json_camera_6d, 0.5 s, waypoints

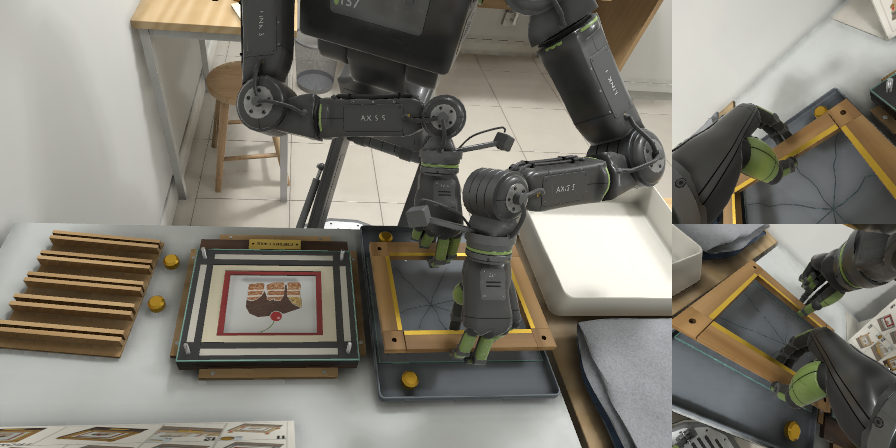R 169 42 785, -9 65 75, 4 76 -65, 24, tips 15 28 124, 24 67 124, 7 67 124, -10 42 57, -22 41 52. L 181 168 673, -9 66 75, -5 -75 66, 24, tips 15 -28 124, 24 -67 126, 6 -67 125, -10 -42 57, -22 -41 51. Base. Camera 1452, 9 -66 -75
{"right": {"position": [0.169, 0.042, 0.785], "rotation": [0.995, 0.026, 0.097, 0.043, 0.759, -0.650], "gripper": 0.024, "thumb": [0.015, 0.028, 0.124], "index": [0.024, 0.067, 0.124], "middle": [0.007, 0.067, 0.124], "ring": [-0.010, 0.042, 0.057], "little": [-0.022, 0.041, 0.052]}, "left": {"position": [0.181, 0.168, 0.673], "rotation": [-0.995, -0.026, -0.098, -0.045, -0.751, 0.659], "gripper": 0.024, "thumb": [0.015, -0.028, 0.124], "index": [0.024, -0.067, 0.126], "middle": [0.006, -0.067, 0.125], "ring": [-0.010, -0.042, 0.057], "little": [-0.022, -0.041, 0.051]}, "base": [0.000, 0.000, 0.000]}

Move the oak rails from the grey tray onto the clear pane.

{"right": {"position": [0.170, 0.039, 0.780], "rotation": [0.995, 0.018, 0.100, 0.052, 0.757, -0.651], "gripper": 0.010, "thumb": [0.018, 0.060, 0.111], "index": [0.022, 0.052, 0.120], "middle": [0.006, 0.052, 0.119], "ring": [-0.010, 0.043, 0.056], "little": [-0.021, 0.041, 0.052]}, "left": {"position": [0.180, 0.164, 0.670], "rotation": [-0.995, -0.037, -0.091, -0.033, -0.752, 0.658], "gripper": 0.009, "thumb": [0.018, -0.057, 0.112], "index": [0.021, -0.049, 0.120], "middle": [0.006, -0.051, 0.118], "ring": [-0.010, -0.043, 0.056], "little": [-0.021, -0.041, 0.051]}, "base": [0.000, 0.000, 0.000]}
